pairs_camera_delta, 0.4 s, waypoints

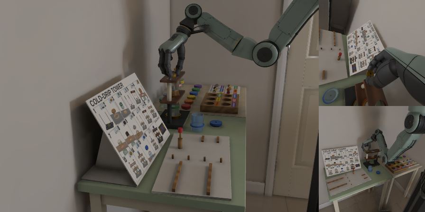R 57 -141 1329, 1 95 30, -82 18 -54, 21, tips 20 35 148, 31 76 150, 8 75 150, -14 52 67. Base. Camera 529, -1 -95 -30

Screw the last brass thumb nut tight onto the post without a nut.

position x=-15 y=-20 z=+29 rotation rx=+0.2 ry=-10.1 rz=-3.3 grip=-15 thumb thumb_x=+1 thumb_y=+12 thumb_z=-3 index index_x=-1 index_y=-6 index_z=-2 middle middle_x=+0 middle_y=-4 middle_z=-2 ring ring_x=+0 ring_y=+0 ring_z=+1 | base forward=+1 left=+0 turn_left=+0.0
